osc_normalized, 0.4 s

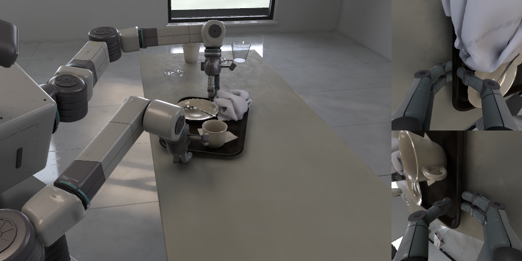R 442 416 24, -21 62 -75, 36 -67 -65, 17, tips 0 -18 145, 12 18 146, -12 15 146. L 334 728 19, 21 -28 -94, 36 -87 34, 0, tips 0 7 143, 12 -9 146, -12 -7 145. Camera 923 -252 592, -47 71 -53, 82 57 2

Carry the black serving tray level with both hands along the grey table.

[0.011, -0.021, 0.013, 0.000, 0.000, 0.000, 0.61, 0.000, 0.000, 0.000, 0.000, 0.012, 0.002, 0.000, 0.016, 0.007, 0.000, 0.000, 0.000, 0.000, 0.000, 0.000, 1.00, 0.000, 0.000, 0.000, 0.000, 0.000, 0.000, 0.000, 0.000, 0.000]
